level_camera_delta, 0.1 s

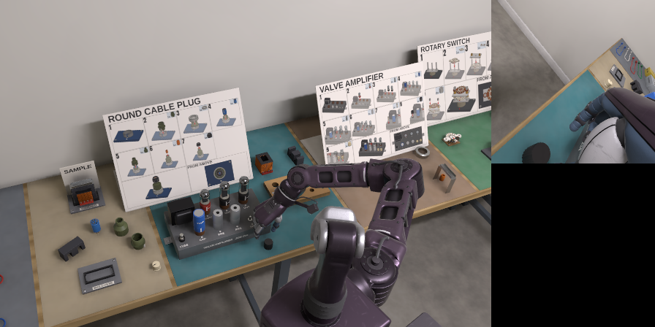R 97 1100 872, -4 100 6, -86 -1 -51, 25, tips 12 13 104, 12 66 105, 6 36 63, -8 34 55, -18 33 50. Base. Camera 1162, 3 69 72, 100 -4 0

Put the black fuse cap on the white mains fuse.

R513511501498499497500t500500500i500499499m500500500r500500500l500500500 B500500500
